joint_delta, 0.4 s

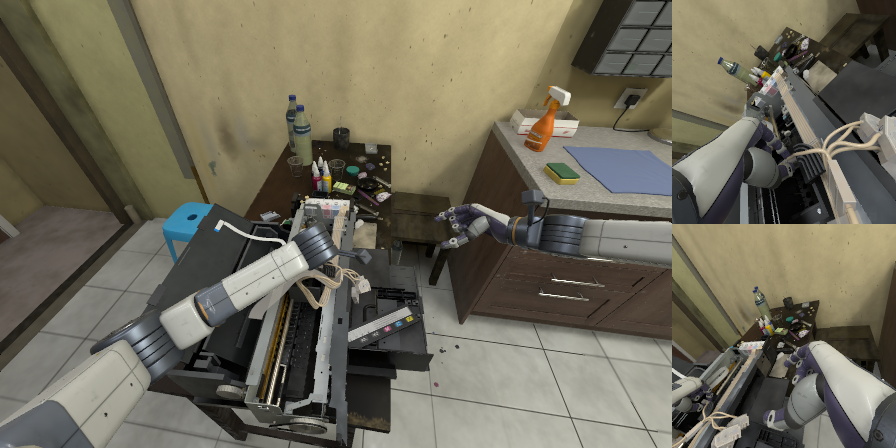R joints 111 60 -144 96 -141 -15 -60, 603 -247 1000, 7 82 -57, 100 -9 -1, 50, tips 15 3 124, 15 91 126, 6 44 74, -10 40 66, -21 39 59. L joints 46 17 -60 93 10 -87 49, 601 60 878, 5 20 -98, -100 7 -4, 0, tips 15 -37 124, 16 -58 126, 7 -45 63, -10 -43 56, -22 -42 51. Torso joints 733. Base. Camera 133 1 1451, 74 1 -68, 1 -100 0

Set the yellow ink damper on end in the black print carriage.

R500500500500500500500499t500500500m500500500r500501500l500500500 L499500499499498502501505t500505500i500496500m500500500r500500500l501500501 B500500500
